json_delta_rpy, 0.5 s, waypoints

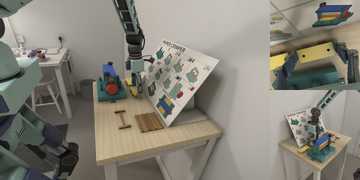R 530 158 21, 7 0 -100, -1 -100 0, 99. Base. Camera 329 -490 399, 25 84 -49, 96 -27 2

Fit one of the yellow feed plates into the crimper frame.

{"arm": {"position": {"x": -34.0, "y": 31.6, "z": 81.4}, "rotation": {"roll": -0.1, "pitch": -0.1, "yaw": 0.1}, "grip": 0.67}}
